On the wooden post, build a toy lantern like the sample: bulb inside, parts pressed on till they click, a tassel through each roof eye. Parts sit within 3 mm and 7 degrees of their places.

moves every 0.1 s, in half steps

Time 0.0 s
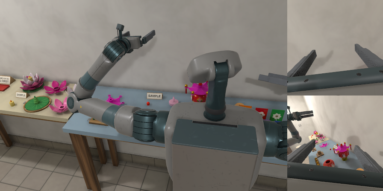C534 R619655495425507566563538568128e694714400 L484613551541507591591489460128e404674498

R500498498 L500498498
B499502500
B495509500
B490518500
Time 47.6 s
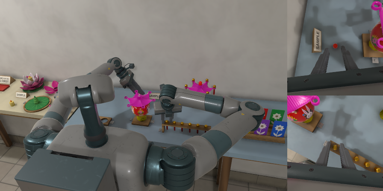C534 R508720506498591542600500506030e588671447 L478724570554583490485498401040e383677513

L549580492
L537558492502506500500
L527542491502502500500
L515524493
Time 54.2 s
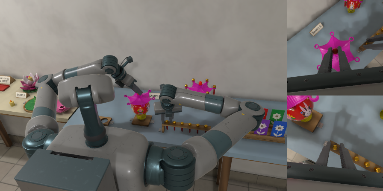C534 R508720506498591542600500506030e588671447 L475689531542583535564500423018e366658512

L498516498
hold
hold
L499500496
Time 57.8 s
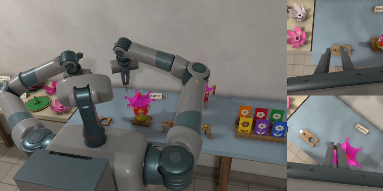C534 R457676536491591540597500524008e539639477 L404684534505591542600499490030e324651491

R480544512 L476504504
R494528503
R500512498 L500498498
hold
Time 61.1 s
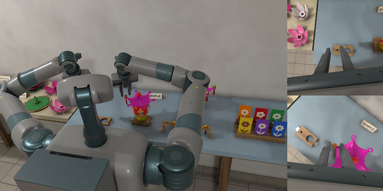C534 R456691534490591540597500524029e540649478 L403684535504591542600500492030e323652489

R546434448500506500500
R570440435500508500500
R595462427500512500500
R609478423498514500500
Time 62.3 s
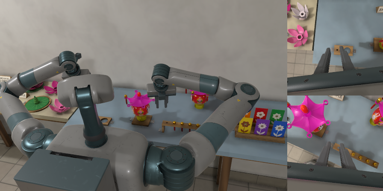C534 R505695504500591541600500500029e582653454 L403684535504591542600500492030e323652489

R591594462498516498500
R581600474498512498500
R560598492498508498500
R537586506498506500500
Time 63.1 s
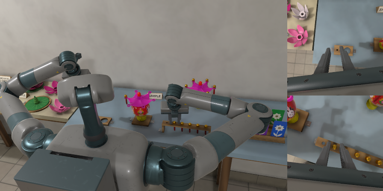C534 R518720503503592540600500492029e593669441 L403684535504591542600500492030e323652489

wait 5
R500498498
R498498498
hold
hold
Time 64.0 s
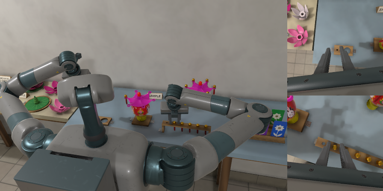C534 R518720503503592540600500492029e593670441 L403684535504591542600500492030e323652489

hold
R500498500500500500478
hold
hold
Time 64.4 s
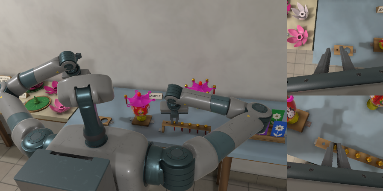C534 R518720503503592540600500492010e592670442 L403684535504591542600500492030e323652489

R502498498
R502496498
R502486498
R500470498500500500497
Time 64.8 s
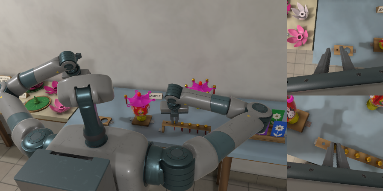C534 R518719503503592540600500492009e593669442 L403684535504591542600500492030e323652489

R500446498500500500504
R500422498e497452509
R496402501e496436513
R491386506500498500500
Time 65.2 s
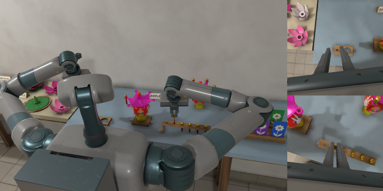C534 R518707504503592540600500492008e592663443 L403684535504591542600500492030e323652489

R478378516500494500500
R468374528500492500500
R452378541500492500500
R442388552500492500500
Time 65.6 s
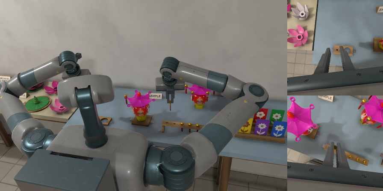C534 R512687509502592540600500496008e587651448 L403684535504591542600500492030e323652489

R427402563500490500500
R421420570502490500500
R421450570502492500500
R428480565502494500500
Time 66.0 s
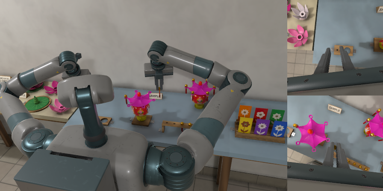C534 R500675520500592539600500501008e574642459 L403684535504591542600500492030e323652489

R444510552
R461528535502496502500
R479534518
R493528507
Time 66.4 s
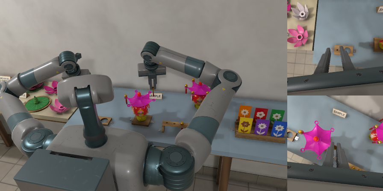C534 R493679526499592540600500503008e567643464 L403684535504591542600500492030e323652489

R500516500
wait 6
R501498496
hold
hold
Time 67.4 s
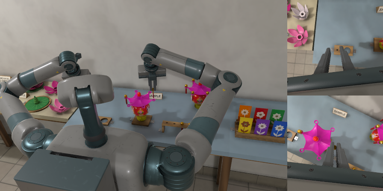C534 R493681526499592540600500503008e567645465 L403684535504591542600500492030e323652489

R502506498
R502516498
R502526498
R502534498
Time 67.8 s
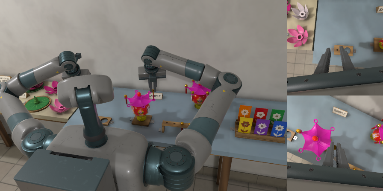C534 R493684526499592540600500503008e568646465 L403684535504591542600500492030e323652489

R502548498e506524499
R502560498e508532499
R502558498
R501544496
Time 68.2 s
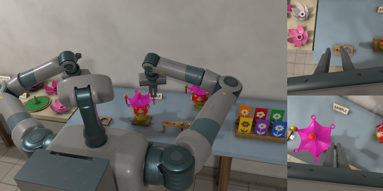C534 R493692526499592540600500503008e569650464 L403684535504591542600500492030e323652489

R501526496
hold
hold
hold
R502498498500500500522
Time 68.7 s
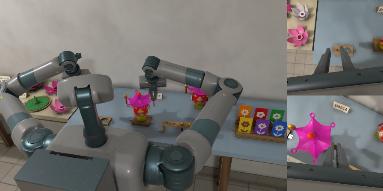C534 R493695526499592540600500503008e569652464 L403684535504591542600500492030e323652489

R502494498
R501484492
R502472486
R506458477
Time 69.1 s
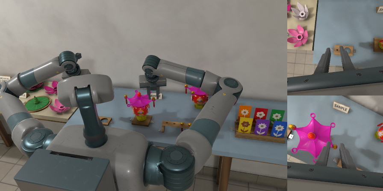C534 R493693525499592540600500503030e569651464 L403684535504591542600500492030e323652489

R514450465
R534452450502502500500
R556462434502504500500
R578484420502506500500
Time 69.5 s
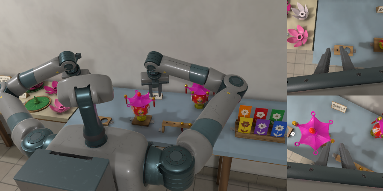C534 R497686519499591541600500502030e574647460 L403684535504591542600500492030e323652489

R591508414500508500500
R595532415500510500500
R594554419500510500500
R589574428500510500500
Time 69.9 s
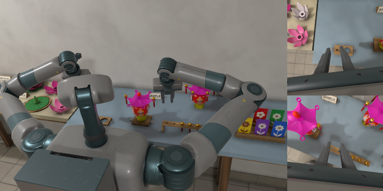C534 R512689505501591542600500497030e588651448 L403684535504591542600500492030e323652489

R583588439500508500500
R572602456500508500500e556562422
R560608472500508500500
R541602493
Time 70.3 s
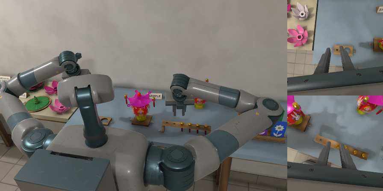C534 R525705498503591542600500492030e598661434 L403684535504591542600500492030e323652489

R526590508
R513568516502502498500
R507548515
R502526510
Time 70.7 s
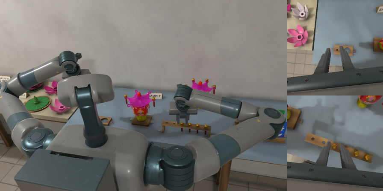C534 R528718499504591542600500491030e599669431 L403684535504591542600500492030e323652489

R501512504500500500500
hold
hold
hold
hold
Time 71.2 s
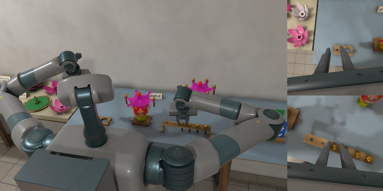C534 R528720500504591542600500491030e599670431 L403684535504591542600500492030e323652489

hold
R498498498
R498498500
hold
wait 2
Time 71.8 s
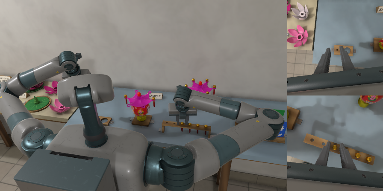C534 R528720500504591542600500491030e599670432 L403684535504591542600500492030e323652489

R500498498500500500477
hold
hold
hold
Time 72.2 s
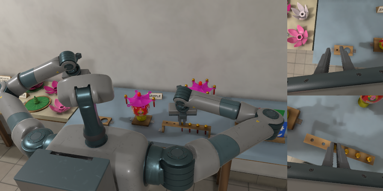C534 R528720500504591542600500491009e599670432 L403684535504591542600500492030e323652489

R500496498
R500484498
R500468498500500500497
R500444498500500500504
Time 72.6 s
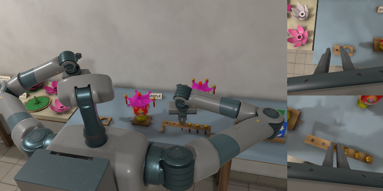C534 R528717500504591542600500491009e599669432 L403684535504591542600500492030e323652489

R500422498e499452508
R496402503500498500500
R487388508
R471382521500494500500
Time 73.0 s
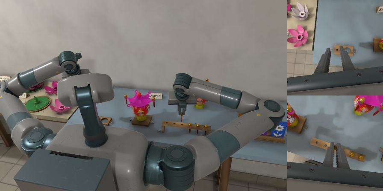C534 R527702501504591542600500492008e598660434 L403684535504591542600500492030e322651489

R453382536500492500500
R436392553500490500500
R422404564500490500500
R413416571502490500500e423444582
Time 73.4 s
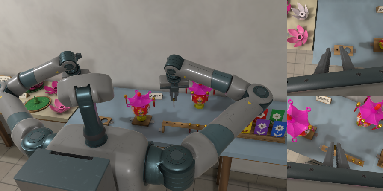C534 R517685510501591541600500497008e590650445 L403684535504591542600500492030e322651489

R405428577502488500500
R402440581502488500500
R399450584502486500500
R397462586502486502500
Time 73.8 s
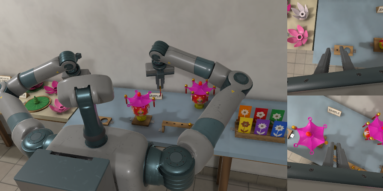C534 R500675523499591541600499504008e575642458 L403684535504591542600500492030e323652489

R395472589502486502500
R396484591502488502500
R396494591502490500500
R397508588504490499500
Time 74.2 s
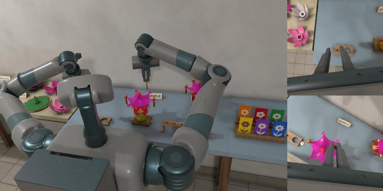C534 R483673538496591541599500511008e558639469 L403684535504591542600500492030e323652489

R400520584504492499500
R420532568504492501500
R442540550
R470538527
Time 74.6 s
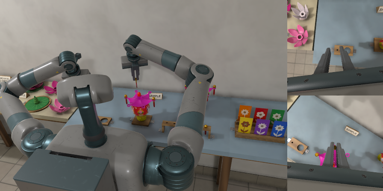C534 R470678549494591541599500515008e543640476 L403684535504591542600500492030e323652489

R486530511
R498516502
hold
hold
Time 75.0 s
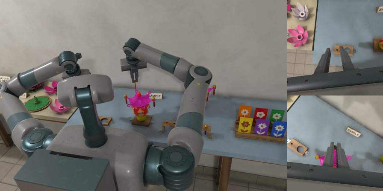C534 R469681550494590542599500515008e542643477 L403684535504591542600500492030e323652489

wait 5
R503498495
hold
hold
hold
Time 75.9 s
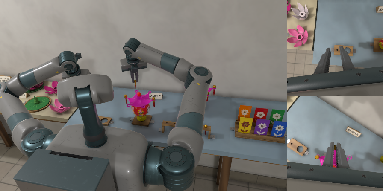C534 R469681550494590542599500515008e542643477 L403684535504591542600500492030e323652489

hold
R502506498
R502514498
R502526498
R502534498
